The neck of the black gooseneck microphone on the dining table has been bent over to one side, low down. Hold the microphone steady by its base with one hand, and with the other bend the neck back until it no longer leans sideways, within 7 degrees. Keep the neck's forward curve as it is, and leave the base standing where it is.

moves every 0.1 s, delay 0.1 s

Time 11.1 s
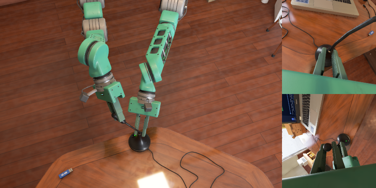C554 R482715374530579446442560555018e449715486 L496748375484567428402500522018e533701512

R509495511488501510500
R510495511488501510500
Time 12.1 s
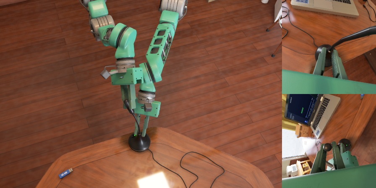C554 R489712382509564424427556538018e456726502 L496748375484567428402500522018e533702512

hold
L501503501500500500500
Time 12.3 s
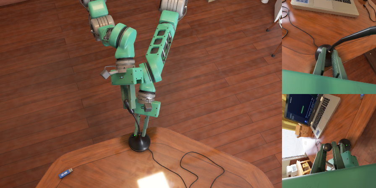C554 R489712382509564424426556538018e456726502 L496748375484567428402500522018e533701512

hold
L501502501
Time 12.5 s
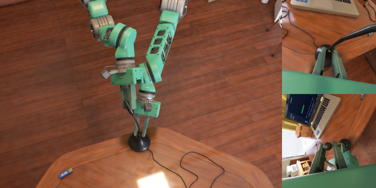C554 R489712382509564424427556538027e456726502 L496748375484567428402500522022e533702512

hold
hold
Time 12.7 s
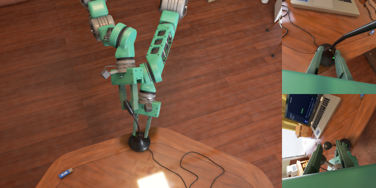C554 R489712382509564424427556538040e456726502 L497748375484567428402500522039e533702512

R500500500
R500497505500500500525 L501496504500500500525
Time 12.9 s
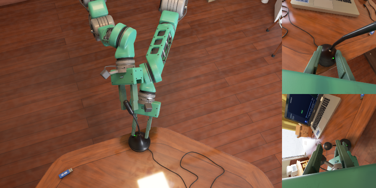C554 R489712382509564424427556538040e456726502 L497748375484567428402500522040e533702512

R499491512 L502490510
R497482522 L504481521
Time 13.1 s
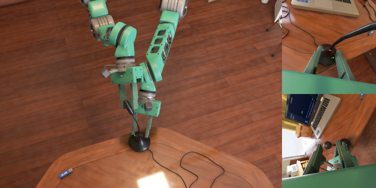C554 R489711383509564424427556538040e456726503 L497747376484567428402500522040e533703512

R496473532 L506472531
R495469538 L508467537
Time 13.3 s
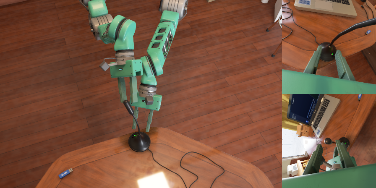C554 R488706388509564423427556538040e455726504 L498742381484567428402500522041e534707516

R495468539 L509466537
R496472534 L507470532
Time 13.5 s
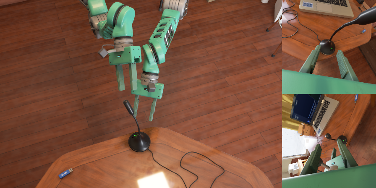C554 R487699397509564423427556538053e455726506 L500735390484567428402500522054e536712523

R497478526 L505476524
R498486515 L504486514
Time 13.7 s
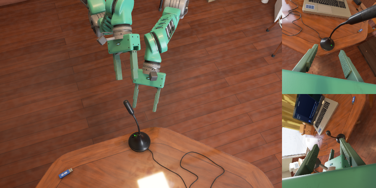C554 R486693404509564423427556538065e455725508 L501729396484567428402500522065e537715527

R499494506 L502494505
hold
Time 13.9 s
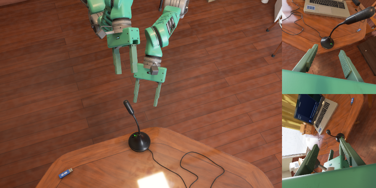C554 R486691407509564423427556538065e455724509 L502726399484567428402500522065e538716529

hold
hold
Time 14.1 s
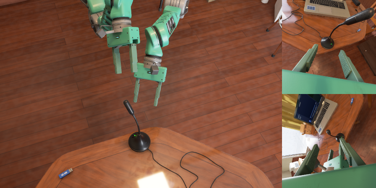C554 R486691406509564424427556538065e455724509 L502726398484567428402500522065e538716529

hold
hold
